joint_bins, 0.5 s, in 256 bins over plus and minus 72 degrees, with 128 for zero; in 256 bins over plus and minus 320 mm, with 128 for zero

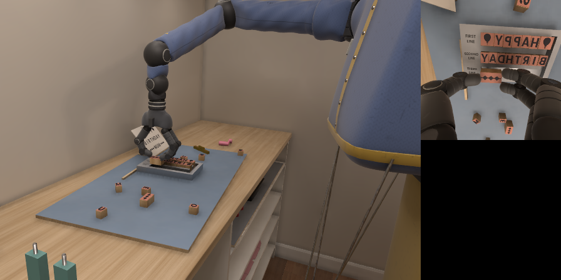R joints 97 33 -117 105 -66 0 -15, 729 -154 67, 0 1 -100, -100 8 0, 37, tips 0 -30 159, 15 29 160, -15 29 160. Torso joints 801. Base. Camera 328 868 455, 19 -94 -28, -98 -21 5

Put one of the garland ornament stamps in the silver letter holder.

126 128 127 126 129 126 127 36 128 128 128 128 128 128 128 128 128 128 128 128 128
